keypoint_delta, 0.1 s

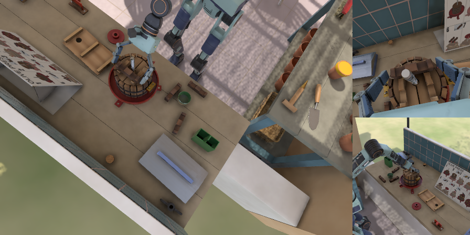R -68 816 399, -41 71 -57, -81 0 59, 132. Base. Camera 1019, 15 96 25, 99 -16 0

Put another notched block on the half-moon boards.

R516483516500500500500500500 B500500500
